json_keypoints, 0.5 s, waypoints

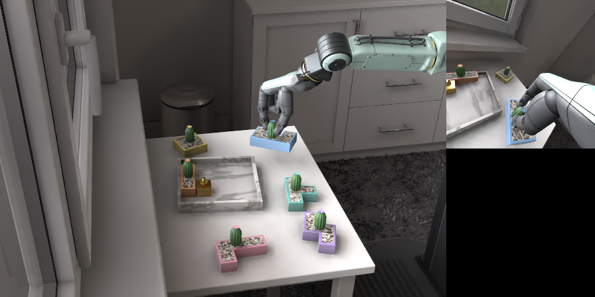R 467 -84 114, 15 9 -98, 52 -85 0, 8, tips 19 36 148, 21 72 150, 8 54 76, -13 51 67. Base. Camera 819 1171 851, -15 -84 -53, -98 18 0
{"arm": {"points": [448.9, -94.2, 232.1, 459.5, -71.6, 113.9, 474.1, -95.5, 114.0], "thumb": [19.2, 35.9, 148.5], "index": [21.1, 72.2, 150.3], "middle": [8.3, 53.8, 76.3], "ring": [-13.4, 51.3, 66.9]}, "base": [0.0, 0.0, 0.000]}

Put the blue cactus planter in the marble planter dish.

{"arm": {"points": [480.1, -87.9, 232.5, 481.1, -64.3, 114.4, 499.0, -73.3, 114.4], "thumb": [20.6, 44.5, 145.6], "index": [23.0, 62.4, 147.0], "middle": [8.3, 53.8, 76.2], "ring": [-13.4, 51.3, 66.8]}}
